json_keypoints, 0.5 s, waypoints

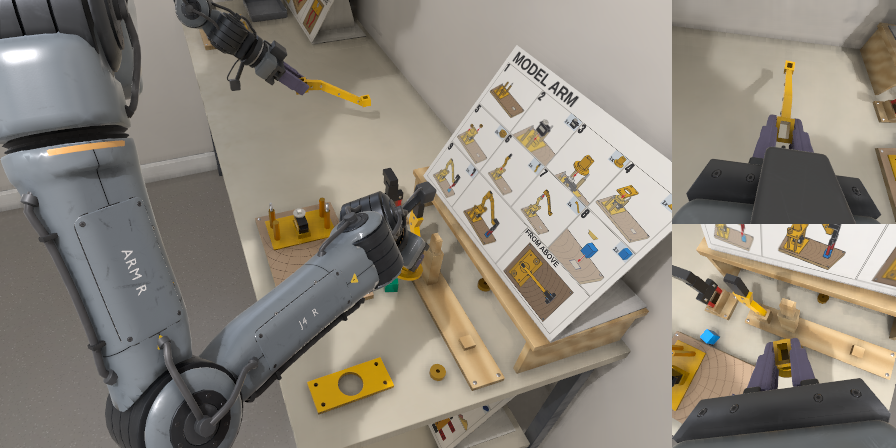R 438 -162 123, 49 29 -82, 53 -85 2, 21. L 393 398 147, 74 -9 -67, -12 -99 0, 22. Base. Camera 140 -680 793, 21 67 -71, 95 -30 1
{"right": {"points": [379.0, -196.4, 221.3, 427.4, -144.6, 122.4, 449.2, -179.2, 123.4]}, "left": {"points": [304.8, 409.1, 227.3, 390.8, 376.9, 147.2, 396.0, 418.7, 147.1]}, "base": [0.0, 0.0, 0.000]}

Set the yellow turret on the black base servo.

{"right": {"points": [319.0, -99.7, 214.6, 337.7, -29.9, 118.2, 356.1, -38.6, 117.7]}, "left": {"points": [304.7, 409.4, 227.4, 392.1, 388.1, 147.4, 394.6, 408.2, 147.4]}, "base": [0.0, 0.1, 0.000]}
